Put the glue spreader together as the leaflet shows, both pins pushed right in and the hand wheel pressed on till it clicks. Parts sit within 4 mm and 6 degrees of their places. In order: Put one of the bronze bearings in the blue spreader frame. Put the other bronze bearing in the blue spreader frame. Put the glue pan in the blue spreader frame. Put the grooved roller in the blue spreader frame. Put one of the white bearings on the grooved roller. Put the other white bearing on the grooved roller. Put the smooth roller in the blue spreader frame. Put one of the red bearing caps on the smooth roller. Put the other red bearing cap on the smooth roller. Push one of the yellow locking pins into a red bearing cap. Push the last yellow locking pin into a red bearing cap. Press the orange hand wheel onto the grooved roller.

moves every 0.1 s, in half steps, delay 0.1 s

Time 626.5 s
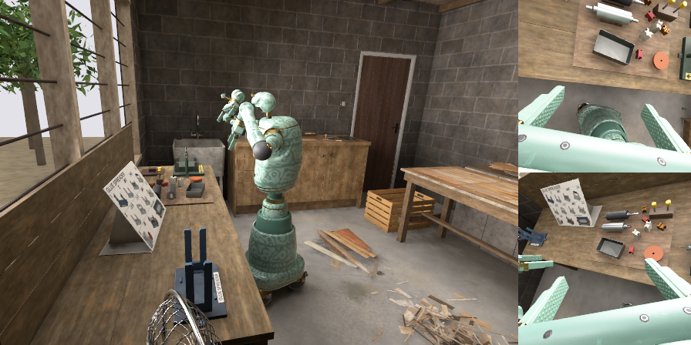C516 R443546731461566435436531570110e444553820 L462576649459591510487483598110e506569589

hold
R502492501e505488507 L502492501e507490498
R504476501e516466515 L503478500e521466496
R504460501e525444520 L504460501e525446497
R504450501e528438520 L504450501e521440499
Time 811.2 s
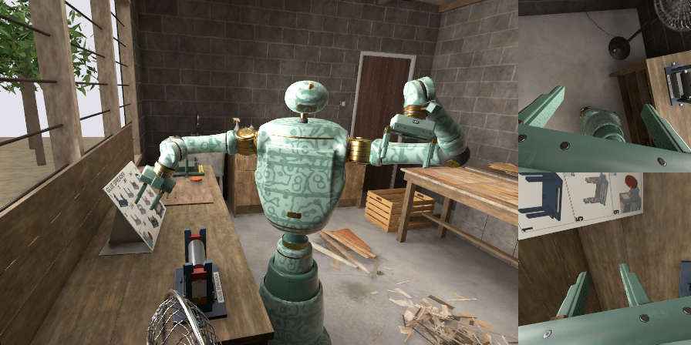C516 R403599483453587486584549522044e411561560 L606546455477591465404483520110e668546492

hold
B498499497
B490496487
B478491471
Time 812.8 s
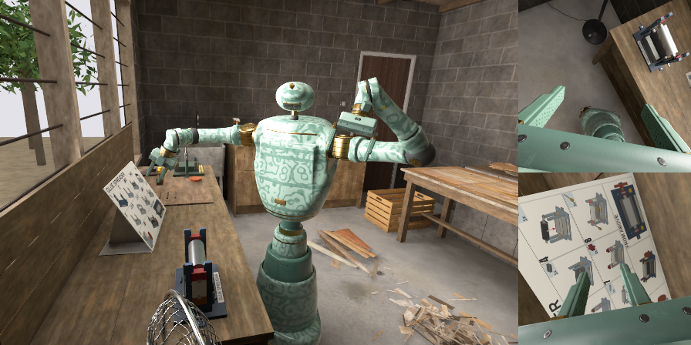C516 R383599567451587502587549496044e413562638 L568547477467591474414483549110e638546496

B464475447
B467477451
B473481459
B481486470
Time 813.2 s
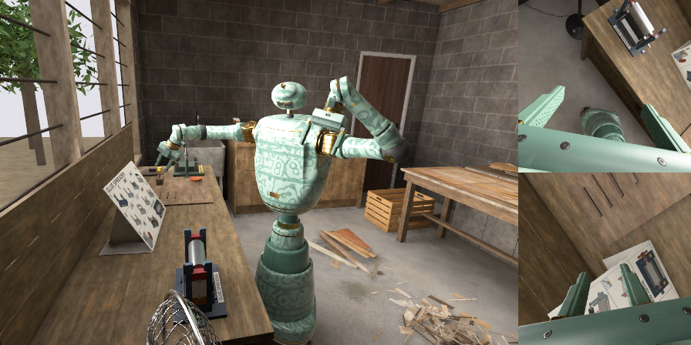C516 R379599615452587509585549482044e421561682 L547546497464591479423484562110e617546502

B491492485
hold
hold
hold
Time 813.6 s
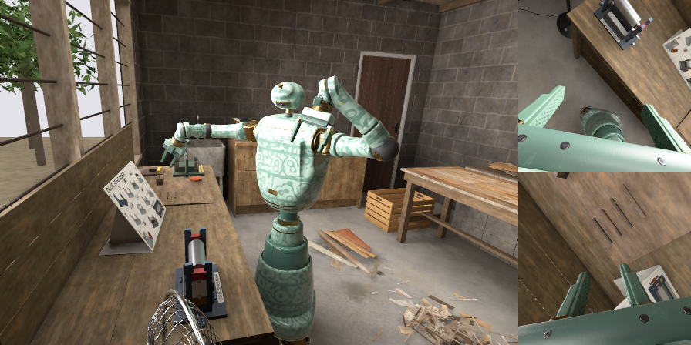C516 R379599626452587511584549478044e423561689 L542546501463591481426484565110e614546503

hold
hold
hold
hold
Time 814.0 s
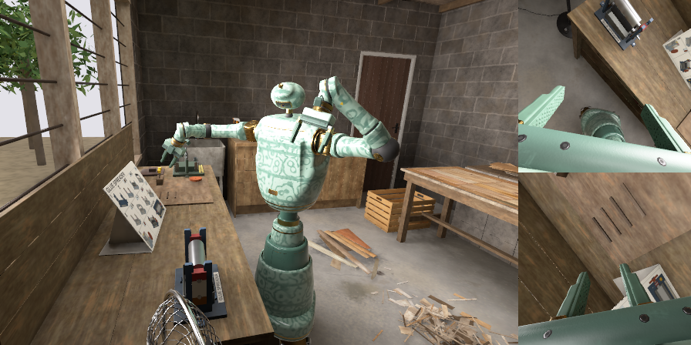C516 R379599626452587511584549478044e423561689 L542546502463591481426483565110e614546503

hold
hold
hold
R495502516494506501500
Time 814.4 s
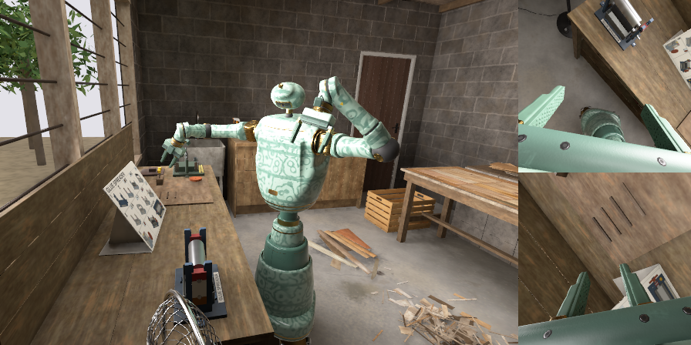C516 R379599626452587511584549478044e423561689 L542546501463591481426483565110e614546503

R487504536492514501500
R479508555486524502500
R474510568482530501500
R471512574479532501500
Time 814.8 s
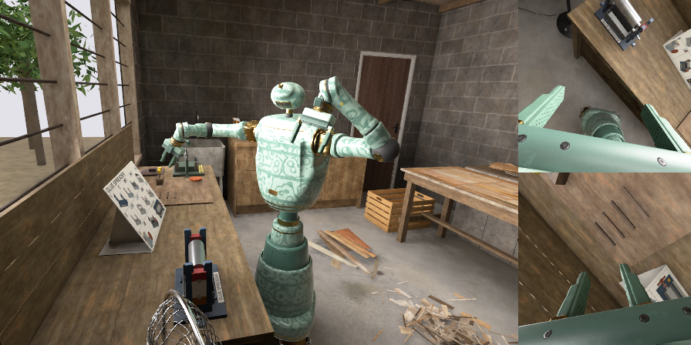C516 R376600634453587510580548464044e427559697 L542546501463591481426483565110e614546503

R470510576479532501500
R470510576480534502500
R469510578479534504500
R471512579480534502500
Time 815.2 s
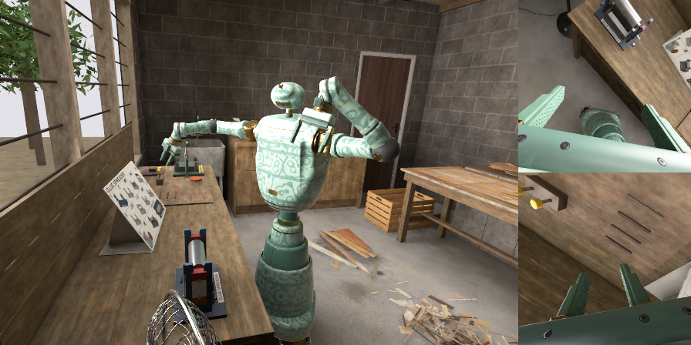C516 R370602647454588509570542443044e432555704 L542546501463591481426483565110e614546503

R471512579480534502500
R471512579480534502500
R469510578480534502500
R471510579482534501500
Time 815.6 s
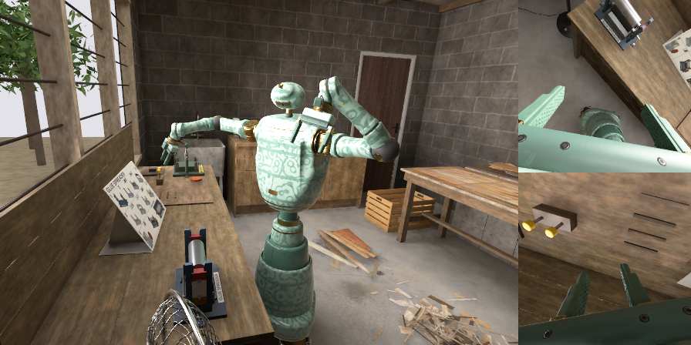C516 R362605665455589507550532420044e439550712 L542546501463591481426483565110e614546503

R471512579482534501500
R471510579483536502500
R471510579483536502500
R471510579483536502500
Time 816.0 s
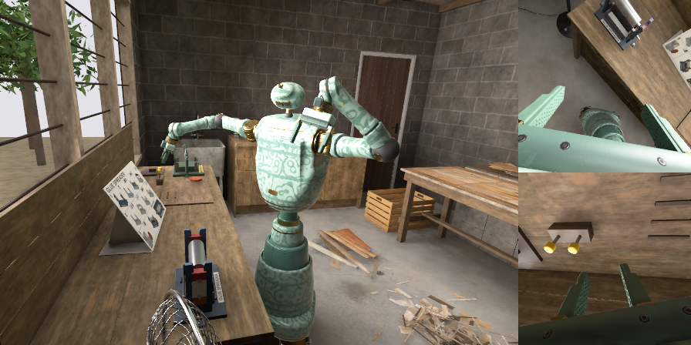C516 R356607682456589506528521406044e441548714 L542546501463591481426483565110e614546503

R471512579484536500500
R471512579484536500500
R470512576486534502500
R470514576486534502500
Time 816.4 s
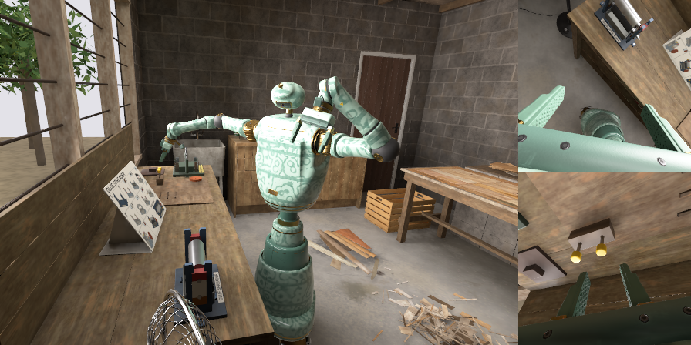C516 R349610698457590507502509400044e440549713 L542546501463591481426483565110e614546503

R471522569486532502500
R475532547492522501500
R484538523497510500500
R492526507
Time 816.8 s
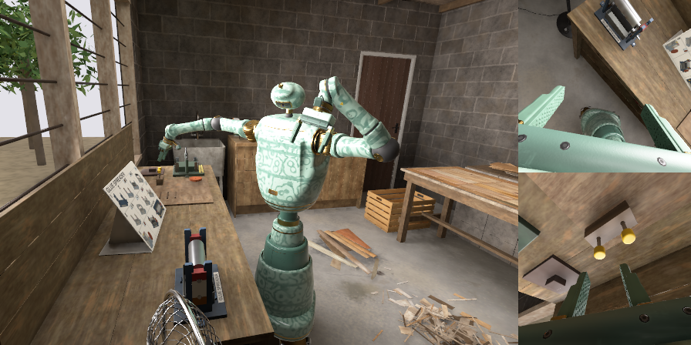C516 R343615710459591507484500401044e436553710 L542546501463591481426483565110e614546503

hold
hold
hold
R496524502499500502500
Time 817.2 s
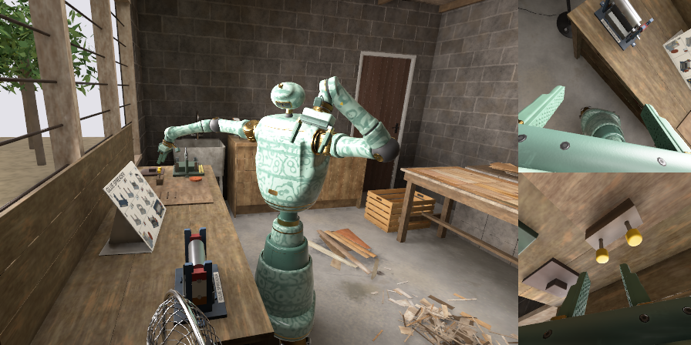C516 R342618711458591507483500401044e436554709 L542546501463591481426483565110e614546503

R489546504
R488554503
R490548503
R493538502
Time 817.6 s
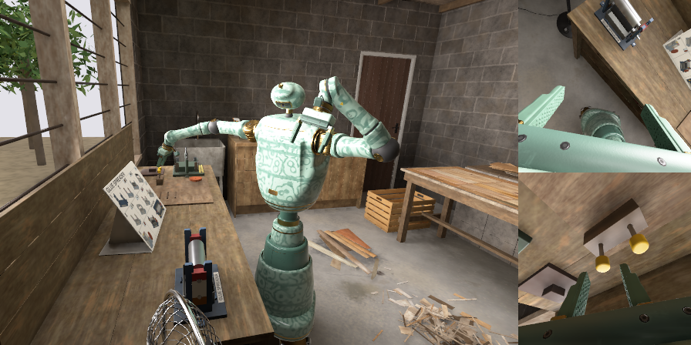C516 R340627711458591507483500401044e432558705 L542546501463591481426483565110e614546503

R495530503
R496518502
hold
hold
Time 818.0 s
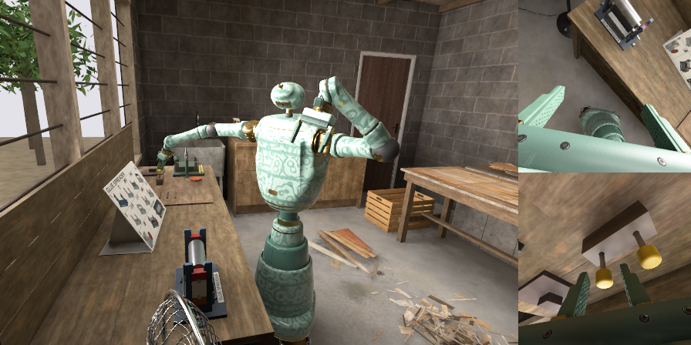C516 R339632711458590507483500401044e431561703 L542546501463591481426483565110e614546503

R502498501500500500460
R502498501500500500460
R500498500500500500474
hold
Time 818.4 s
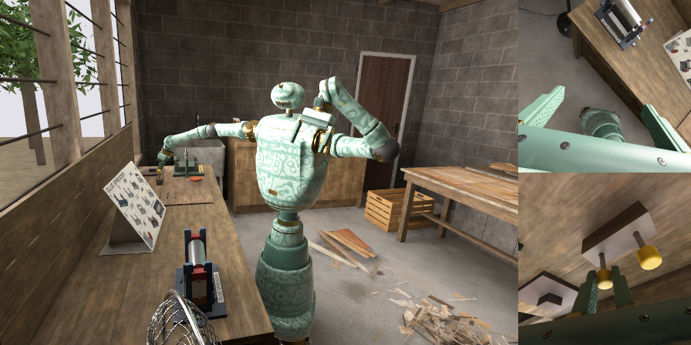C516 R339632711458590507483500401020e431561703 L542546501463591481426483565110e614546503

hold
hold
R502474501
R502448501
R502418497
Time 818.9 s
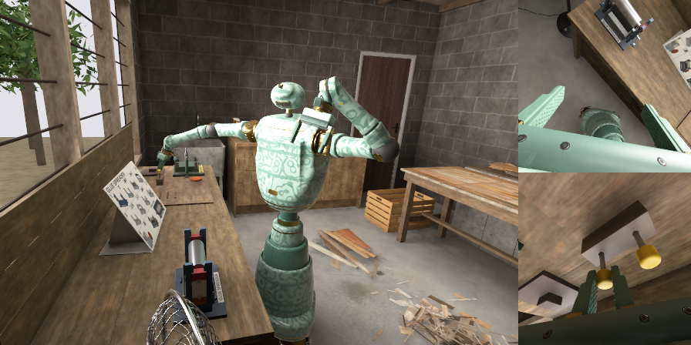C516 R339629712458591507483500401020e432559704 L542546501463591481426483565110e614546503

R505402491502496501500
R511398473506488502500
R523410452510480503500e531470535
R531432432516472505500e534476535
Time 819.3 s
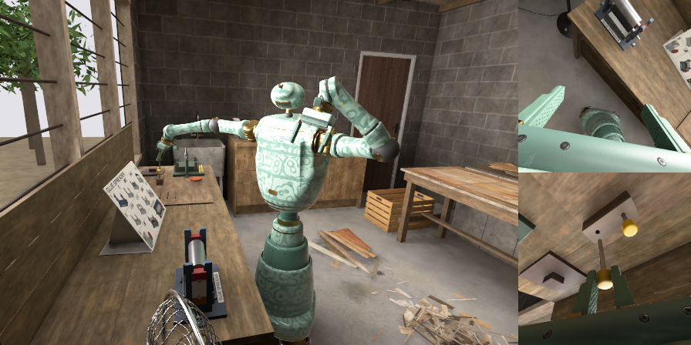C516 R340612709457590507487501401020e435553709 L542546501463591481426484565110e614546503

R535456421518468507500e527482527
R536470416518466507500e521484519
R539476416517466504500e517490514
R537476415519466505500
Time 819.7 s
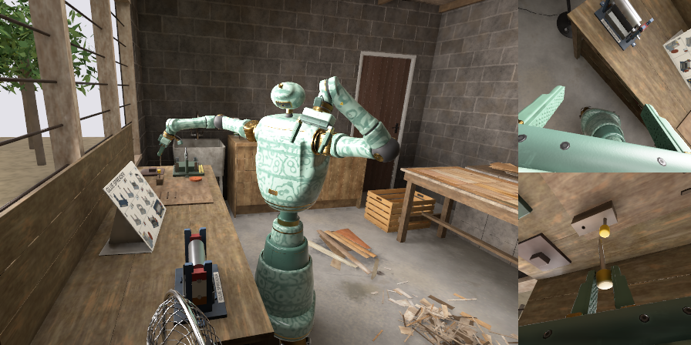C516 R349600692450586509510516402020e442548715 L542546501463591481426483565110e614546503

R539478413519464505500
R539482413519466505500
R539486416522466505500
R539492416522468505500
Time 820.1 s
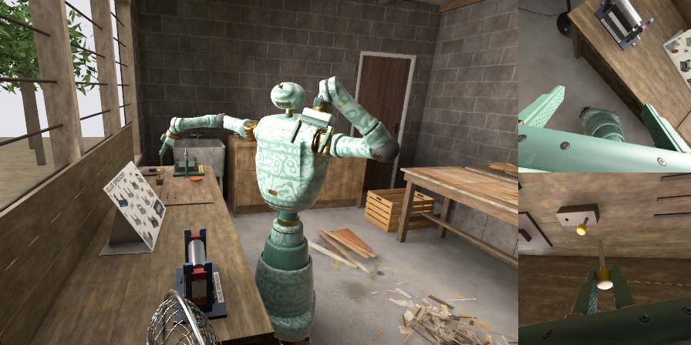C516 R356596676445583508530528409020e443548716 L542546501463591481426483565110e614546503

R539496416522468505500
R539498416523468506500
R538502417525470504500
R536506419525470504500
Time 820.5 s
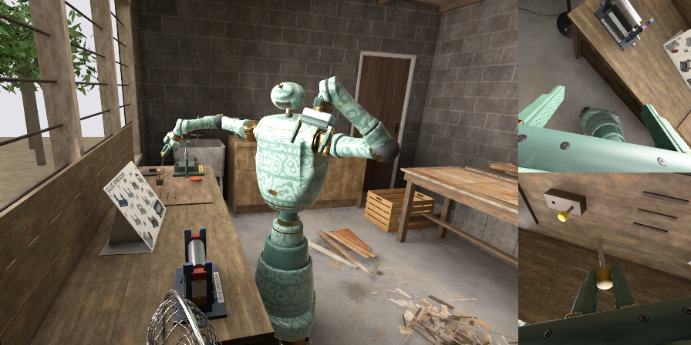C516 R364595659440580509548544424020e439549713 L542546501463591481426484565110e614546503

R538510417527470504500
R538512417527470504500
R538512417526472506500
R537512422525474504500
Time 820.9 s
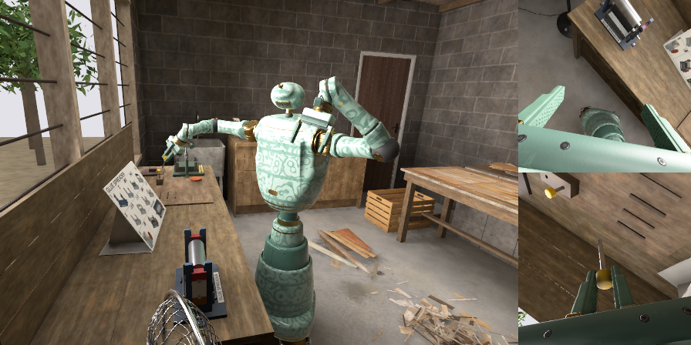C516 R373597640435575510561560449020e430558702 L542546501463591481426484565110e614546503

R536512426525474504500e466532443
R527510440520478503500
R519506457515484504500
R512504479
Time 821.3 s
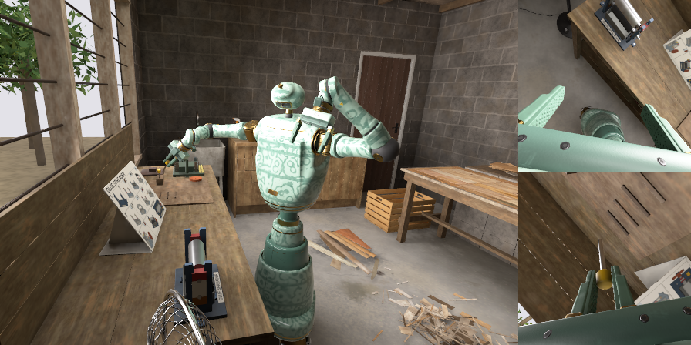C516 R379600628431572511566568468020e425562693 L542546501463591481426483565110e614546503

R505500494
hold
hold
B500500501
B503504507
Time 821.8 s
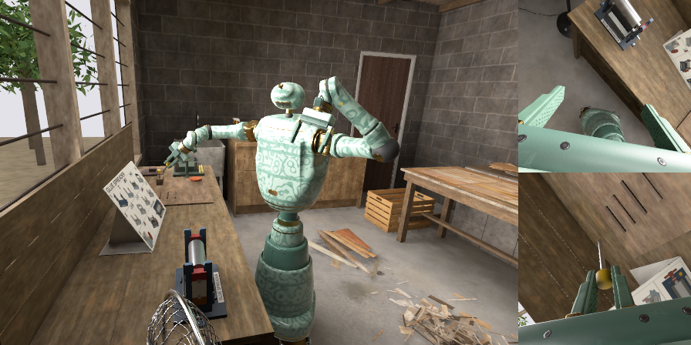C516 R380600625430571511566570472020e424564690 L542546501463591481426483565110e614546503

B509512517
B516520529
B521527540
B523531547
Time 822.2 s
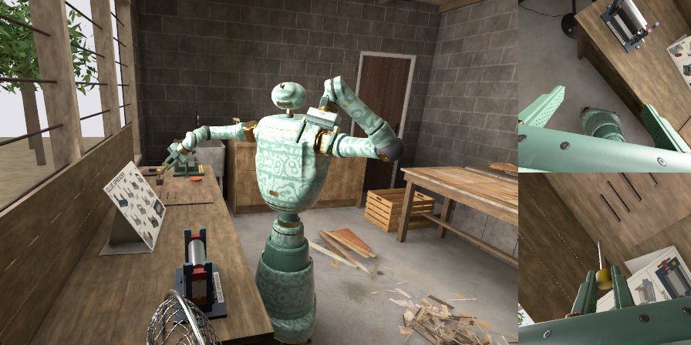C516 R382600608430571506568569476020e421564672 L550546495464591478422484561110e625546500

B524532549
B524531547
B521528542
B517522533
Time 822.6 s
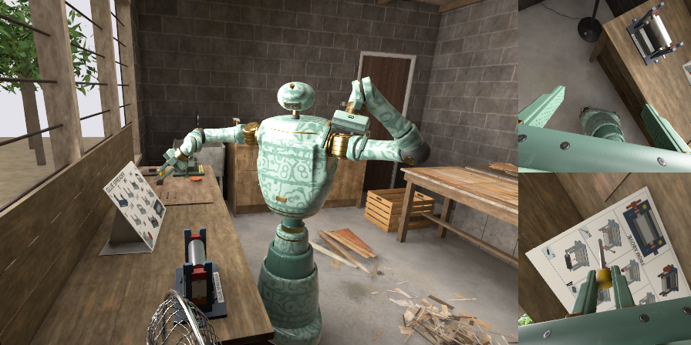C516 R389600569429571497570570486020e419564638 L572546480467591474415483549110e644546496

B511514521
B505506510
B504504507
B508506513
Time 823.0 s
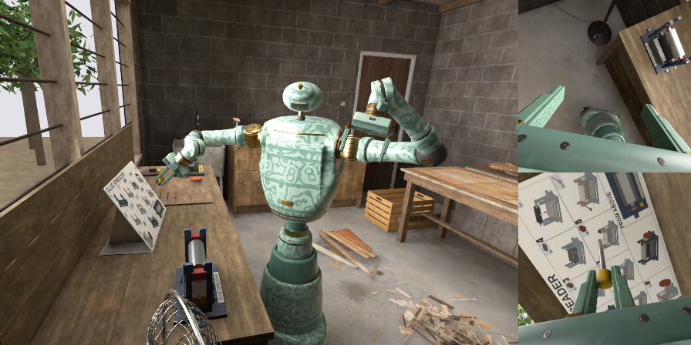C516 R394600554430571493571570490020e419564628 L581546474468591472412483545110e650546495

B515512523
B520517531
B525521537
B527522540
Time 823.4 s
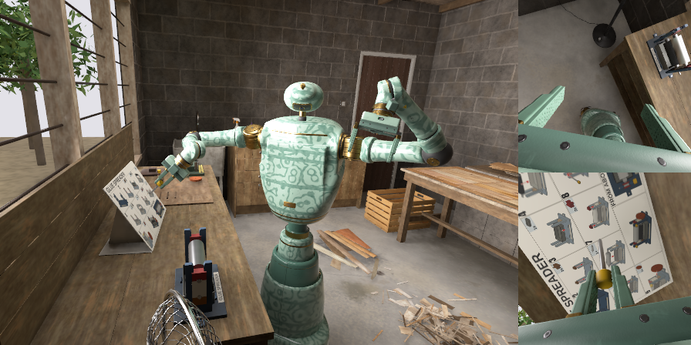C516 R397600538430571489572569494020e419564614 L589546470470591470410484540110e657546494

B527522541
B526522541
B524521537
B521518532
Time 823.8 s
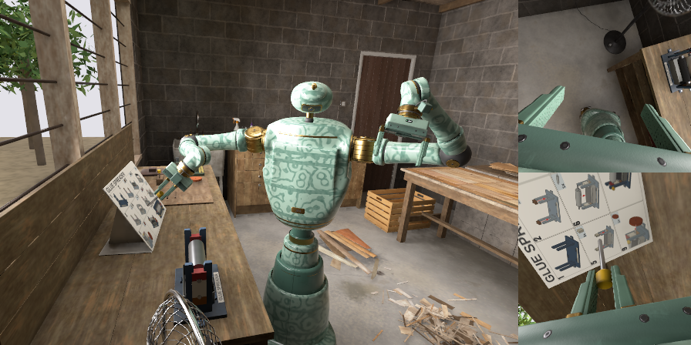C516 R410600502432571480572569503020e422564577 L609546459475591467405483527110e675546492

B516513524
B510508516
hold
hold
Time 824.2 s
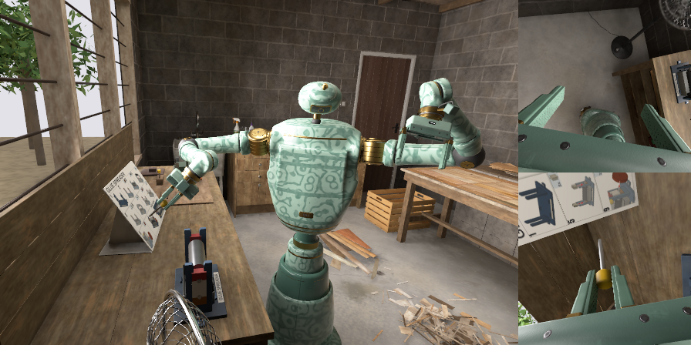C516 R418600486434571476571570508020e424564565 L619546455476591465404483522110e681546492

hold
hold
hold
hold
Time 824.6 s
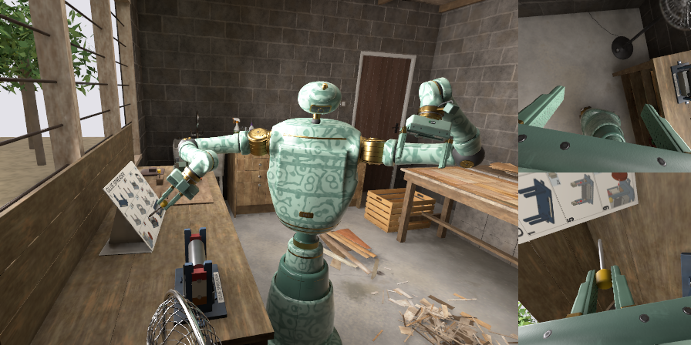C516 R418600486434571476571570508020e424564564 L619546456477591465404483521110e681546492

hold
R501498498500498500500
R511496486500492503500
R522494469502484504500
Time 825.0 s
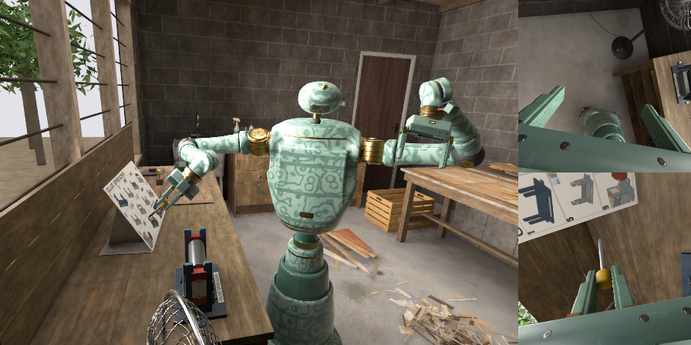C516 R418600485434571475571570509020e424564564 L619546456477591465404483521110e681546492

R537492450502474507500
R547488438503468510500
R555488431506464512500
R558490431507464513500
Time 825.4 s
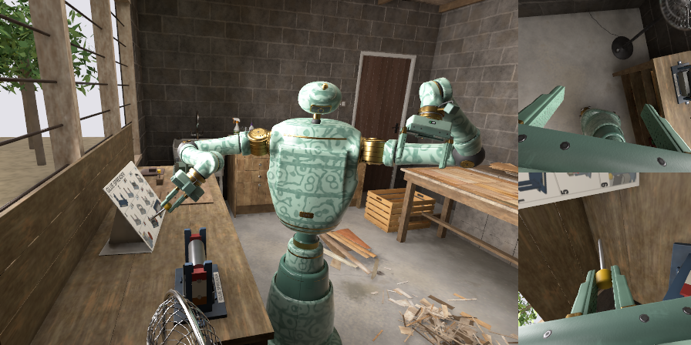C516 R426598475436568464564573523020e426568555 L619546456477591465404483521110e681546492

R562494432509464515500
R566498433510466516500
R570502435515468517500
R573504438516470518500
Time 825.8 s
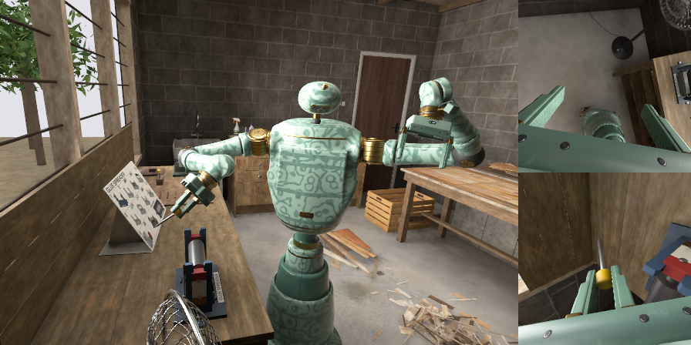C516 R437598462439565454550576540020e429571545 L619546456477591465404484521110e681546492

R573508443519472521500
R575512447521474522500
R577516451523478523500e550508425
R577518454524482524500
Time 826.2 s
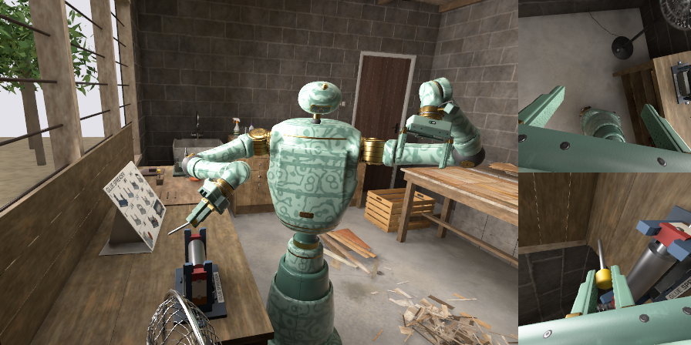C516 R452600450439563451529575559020e438575529 L619546456477591465404484521110e681546492

R575520460524484524500
R576524466526486526500
R575526470524490527500
R574526472526492528500
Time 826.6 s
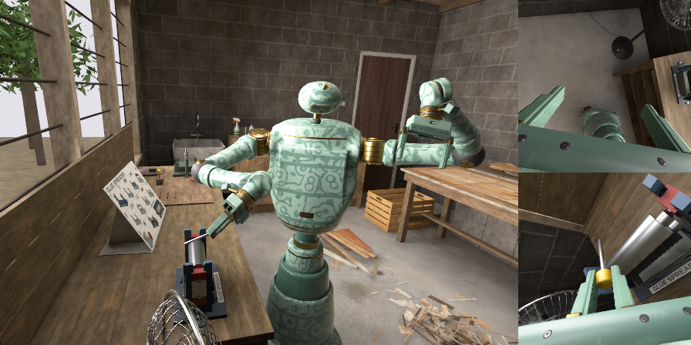C516 R468605441434560455509566575020e451577514 L619546456477591465404484521110e681546492

R574526472526492528500
R572526473526492528500
R574526475524492527500
R572526473526492526500
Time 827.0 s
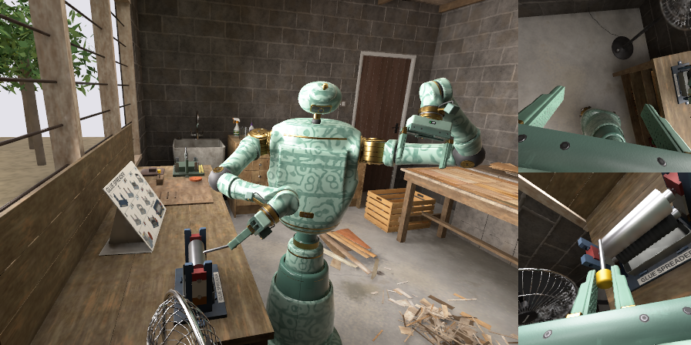C516 R485611435424552462490548587020e475580501 L619546456477591465404484521110e681546492

R569524471526492526500
R557522474523494526500
R523516477516494518500
R487508482508496509500
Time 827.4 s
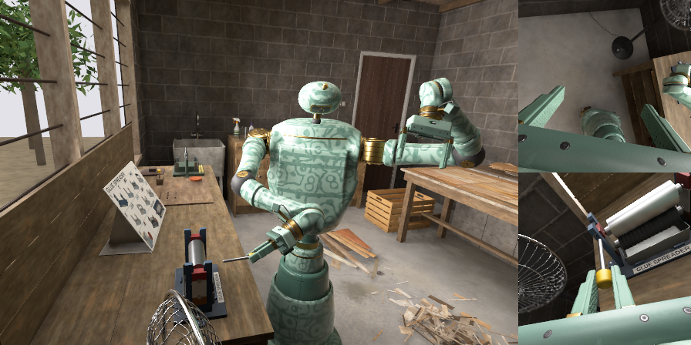C516 R497616430417545467480531593020e491581496 L619546456477591465404484521110e681546492

R476502488503498502500
hold
hold
hold
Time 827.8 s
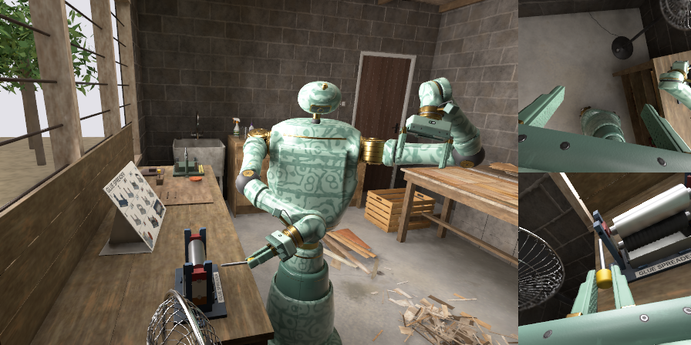C516 R495618427416543467477526594020e493579496 L619546456477591465404483521110e681546492

hold
R499500502
hold
R499500502
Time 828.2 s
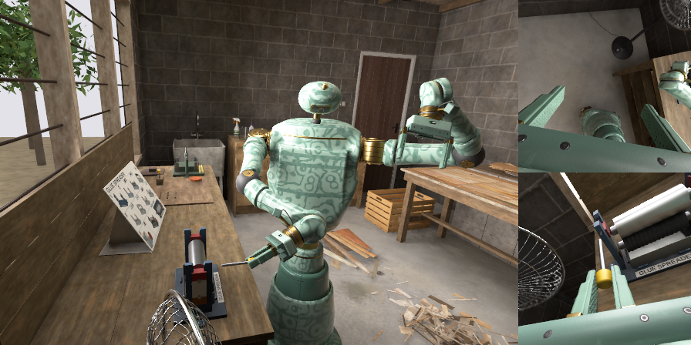C516 R495618427416543467477526594020e493579496 L619546456477591465404483521110e681546492

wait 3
R499500502
R494500501
R490502500
R487500500
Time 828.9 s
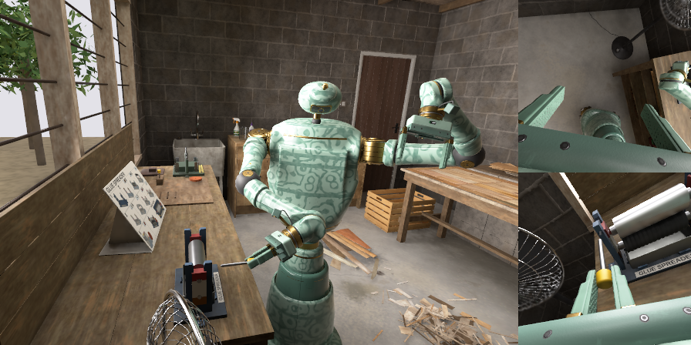C516 R494618427416543467477526594020e492580496 L619546456477591465404483521110e681546492

R487502500
R488502498
R488502498502500501500
R488500498
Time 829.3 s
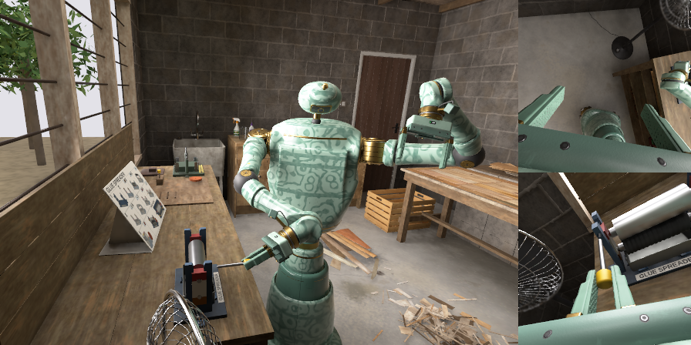C516 R492619427416543467477526594020e491580496 L619546456477591465404483521110e681546492

R488500498
R488500498
R488500498
R488498498
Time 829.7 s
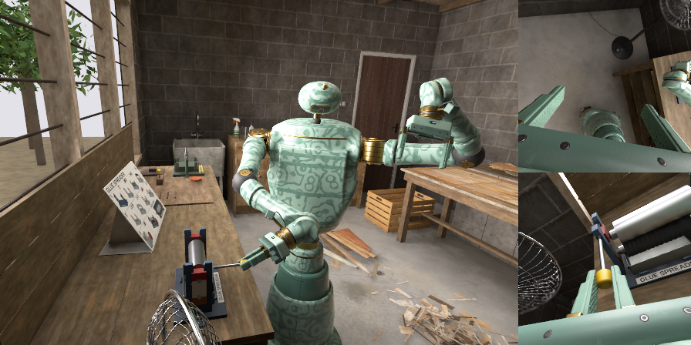C516 R490619426416542467477526594020e490579496 L619546456477591465404483521110e681546492

R488498498
R488500498
R486500499
R481500498
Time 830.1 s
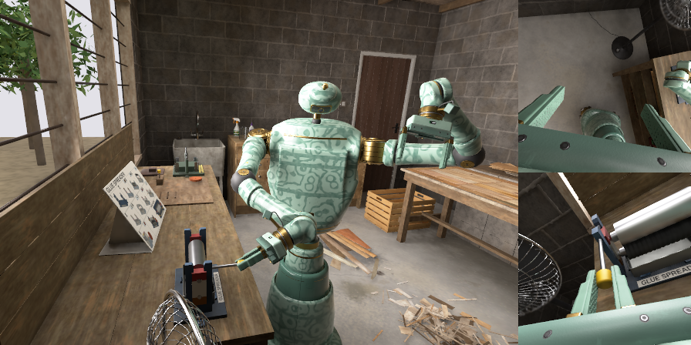C516 R488619426416542467476526594020e488579496 L619546456477591465404483521110e681546492

R478500495
R477502494
R474500494
R473500496499500502500
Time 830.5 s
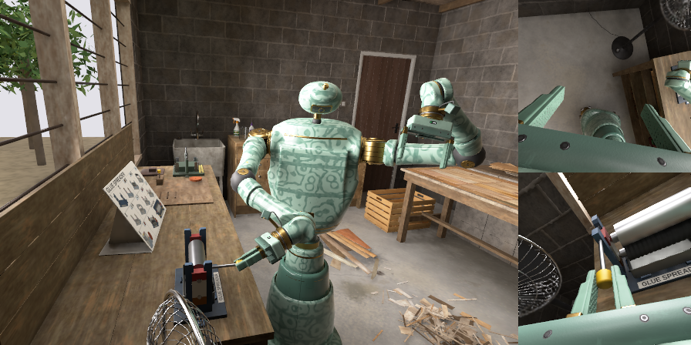C516 R487619425416543467477526594020e487578496 L619546456476591465404483521110e681546492

R473500496
hold
R480500497
hold
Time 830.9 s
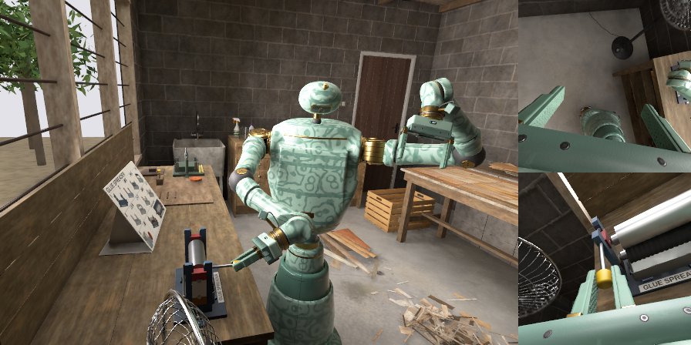C516 R485619425416543467476526594020e486578497 L619546456476591465404483521110e681546492

hold
R473500496
R459500493
R449500490
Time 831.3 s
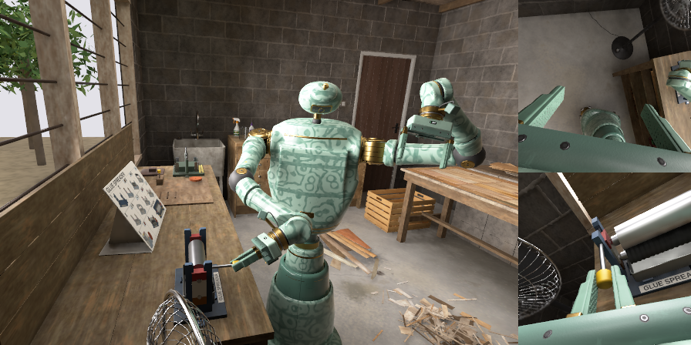C516 R484619424416542467476526594020e485578497 L619546456476591465404483521110e681546492

R446500490
R443500488
R443502488e479486501
R446502490
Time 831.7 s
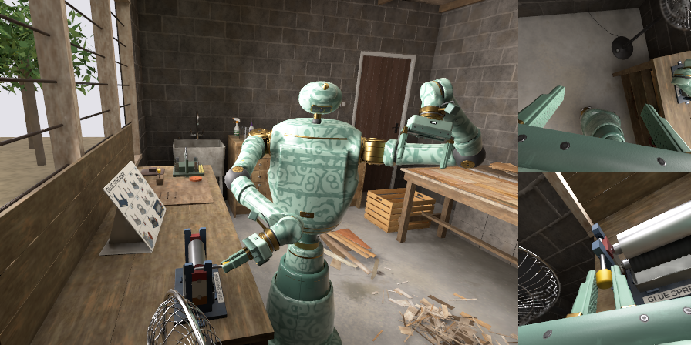C516 R476619422416542467476526594020e482576497 L619546456476591465404483521110e681546492

R452502493
R459502493
R465502495
hold
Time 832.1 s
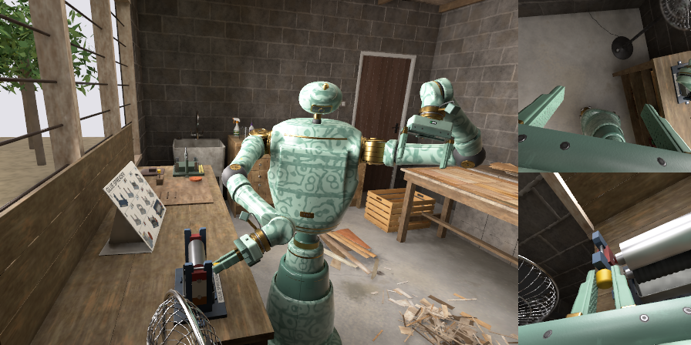C516 R471619421416543467476526594020e479575497 L619546456476591465404483521110e681546492

hold
hold
R483502499
R487502500
R492502501
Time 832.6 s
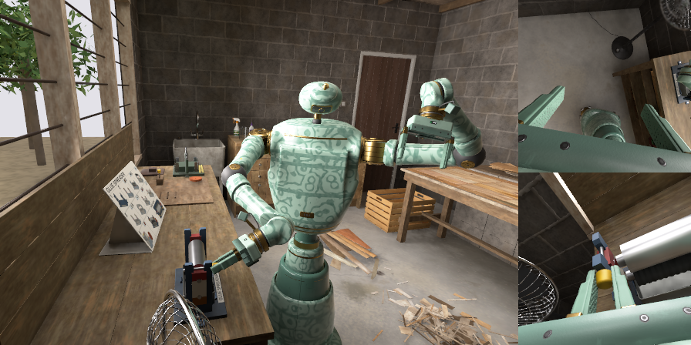C516 R471619421416543467476526594020e479575497 L619546456476591465404483521110e681546492

R496502502500502503511
R498502503
R498502503500502500500
hold
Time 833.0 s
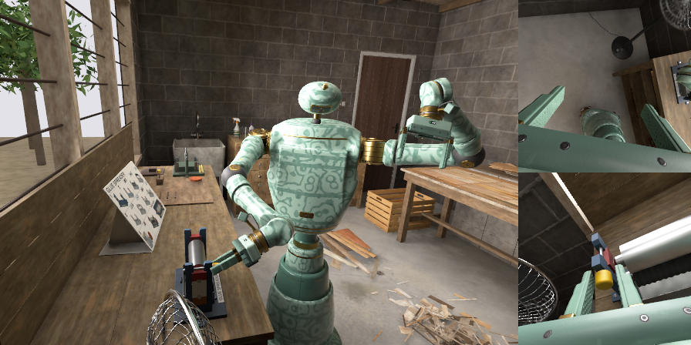C516 R470619421415542468477526594031e480575497 L618546455477591465404483522110e681546492

hold
hold
R502496501
R511480506
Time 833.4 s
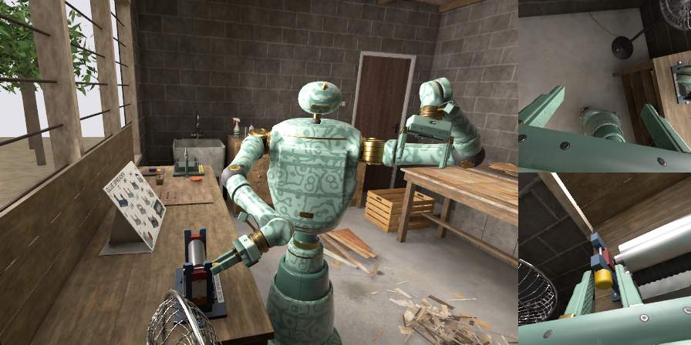C516 R471619421415542468477526594031e480575497 L619546456477591465404483521110e681546492

R523460513498500499513
R526442526494502495500
R519436538489504488500e457480512
R494452546481506482500
